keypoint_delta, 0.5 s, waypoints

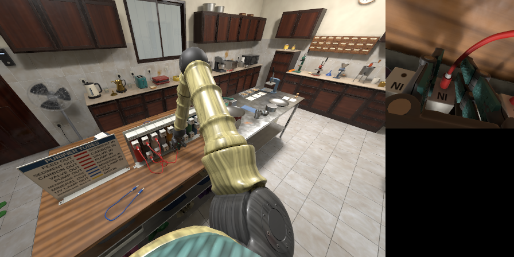R -139 766 762, -20 95 25, -79 0 -61, 30. Base. Head -54 36. Camera 845, 0 60 80, 100 0 0

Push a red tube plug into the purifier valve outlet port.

R503300496533511457533510457 B500500500
